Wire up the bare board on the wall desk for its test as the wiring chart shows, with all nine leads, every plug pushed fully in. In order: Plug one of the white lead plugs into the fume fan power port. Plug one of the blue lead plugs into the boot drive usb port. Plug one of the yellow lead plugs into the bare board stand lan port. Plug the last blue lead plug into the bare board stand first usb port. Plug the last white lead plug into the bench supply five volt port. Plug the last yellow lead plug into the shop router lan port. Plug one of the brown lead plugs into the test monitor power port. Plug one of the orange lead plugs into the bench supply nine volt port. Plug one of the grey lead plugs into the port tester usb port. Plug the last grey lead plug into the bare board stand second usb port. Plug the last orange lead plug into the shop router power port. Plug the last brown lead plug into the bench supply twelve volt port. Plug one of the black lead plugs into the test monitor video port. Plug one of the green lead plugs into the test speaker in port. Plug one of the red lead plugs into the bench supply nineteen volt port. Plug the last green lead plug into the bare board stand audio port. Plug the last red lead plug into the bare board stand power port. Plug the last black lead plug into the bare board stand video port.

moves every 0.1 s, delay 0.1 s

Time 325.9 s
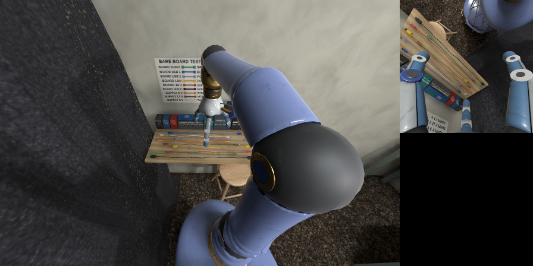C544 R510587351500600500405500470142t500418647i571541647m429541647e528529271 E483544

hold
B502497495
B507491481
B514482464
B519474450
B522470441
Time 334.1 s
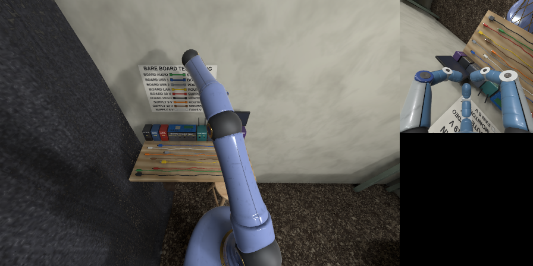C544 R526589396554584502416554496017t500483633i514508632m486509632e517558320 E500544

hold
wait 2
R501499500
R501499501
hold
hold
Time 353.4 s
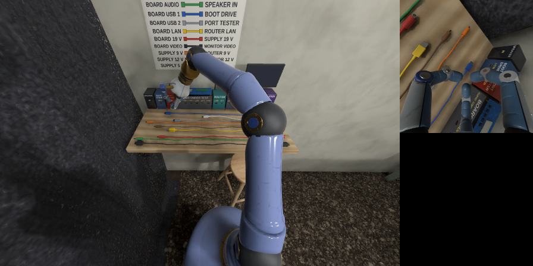C544 R465583392448584517487473595017t500484632i514508632m486508633e537546311 E500544

hold
hold
R500512506
R500523512
R500528515500501500500
R500525513
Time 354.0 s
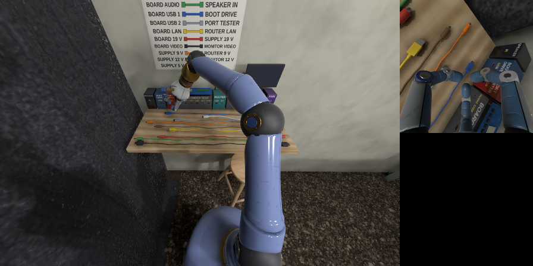C544 R465590395448584517487473595017t500484632i514508632m486508633e537549314 E500544

R500516508
R500506503
hold
hold
R500499499
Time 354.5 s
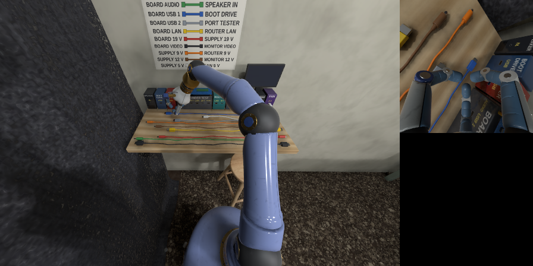C544 R465596398449584518488473595017t500484632i514508632m486508633e537550316 E500544

hold
R497503504
R492511512500501500500
R490517515500502500500
R491517512
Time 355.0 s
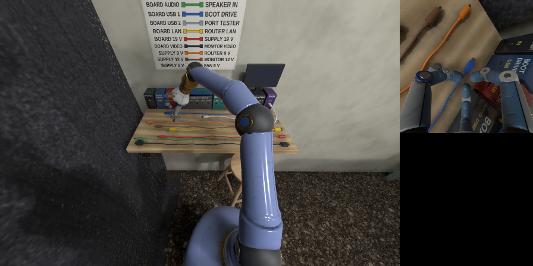C544 R463600402449584518489473596017t500484632i514508632m486508633e535554320 E500544

R494515507
R495513503
R497510500t500505500i496497500m504498500
R498505500
R497503501t500504500i496497500m504497500
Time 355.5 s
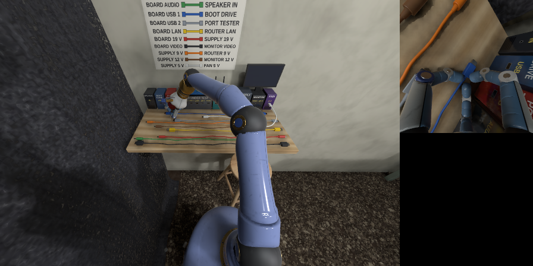C544 R460605404449584519490473596012t500487632i512507633m488508633e533556322 E500544

R497503501t500504501i496498500m504497500
R497503501t500504501i496498500m504497500
R497502501t500499501i499500500m504497500
Rt500502498i496498497m503497497
Rt500504497i494497497m505496496
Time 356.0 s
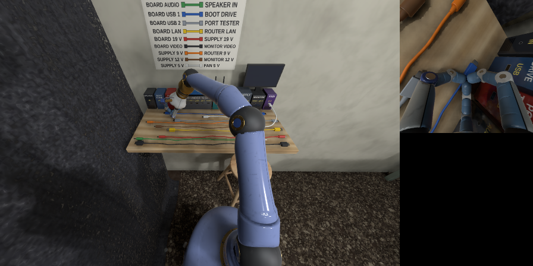C544 R459605404449584519490473596004t500490633i509505632m492505633e533556322 E500544

R499500499i494497497m505497496
R499494499t500505498m505496496
R499487497t500505497i496497497m506495495
R500482493t500506496i495497496m507495494
R500484493t500506496i494497496m508494494
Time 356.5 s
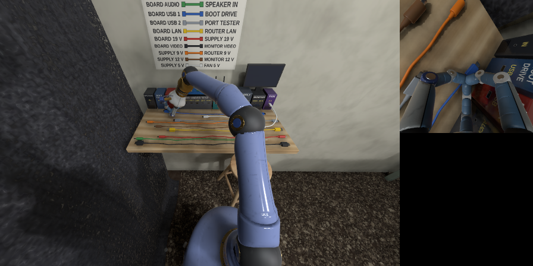C544 R459601403449584519490473596001t500491633i506503631m492506633e532555321 E500544

R500491496t500507495m509494493
Ri493496495
Rt500508495m510493492
hold
Ri492495494
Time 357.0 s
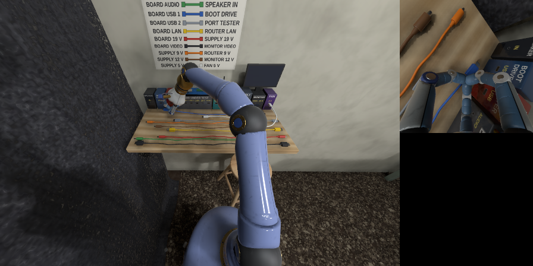C544 R459599402449584519490473596000t500491633i505504631m492506633e532554320 E500544

hold
R499500500
hold
hold
hold
R498495494497512498500
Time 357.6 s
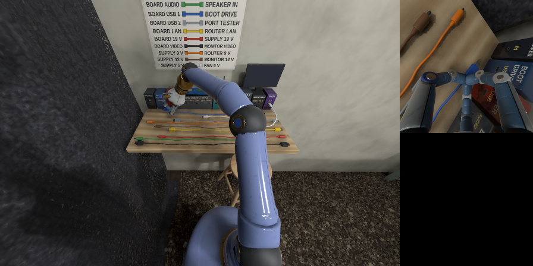C544 R459599402449584519490473596000t500491633i505503631m492506633e532554320 E500544

R496489489495523495500
R495486486496527494500t500509494m511492491
R495487487497529495500t500510493i490494492m513491489
R495488486498529496500t500511492i489493491m514491488
R494488488499529497500i488493490m515490487
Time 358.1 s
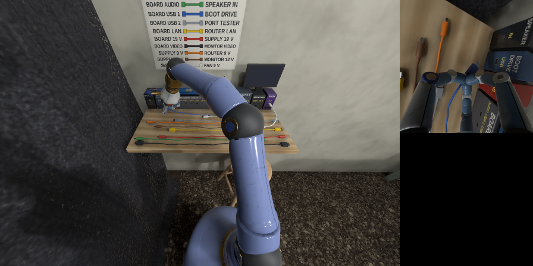C544 R457593395469589532534479591000t500492633i505503631m492506633e523546309 E500544

R491491492501529498500
R487495496502529498500
R484497500503528499500
R482500502505528500500
R483503502507528501500
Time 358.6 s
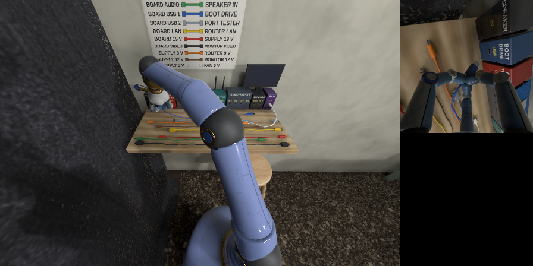C544 R450590394492588546576475560000t500492633i505503631m493506633e509547304 E500544

R484505503508527501500
R487508505507523502500
R490510507506517502500
R495510512504510501500
R498510514t500510493i490494492m513491489
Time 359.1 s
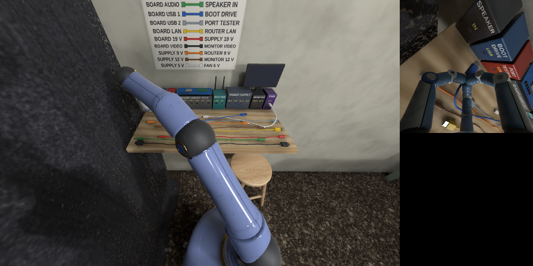C544 R445594398509583556593473526000t500492633i505503631m493506633e496556306 E500544

R500507510t500508494i492495494m511492491
hold
hold
hold
R501499505502501500500
R502499509504502500500
